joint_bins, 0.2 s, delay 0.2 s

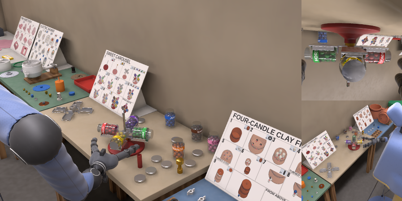R joints 64 78 -127 115 46 14 -29, 615 -352 82, 74 67 -8, -67 74 1, 152, tips 0 -92 177, 15 90 178, -15 91 178. Torso joints 750. Base. Camera -6 -1582 899, 50 76 -41, 82 -57 -5

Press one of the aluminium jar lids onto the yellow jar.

133 142 144 130 85 141 126 224 128 133 128 128 123 128 128 123 128 128 128 128 128
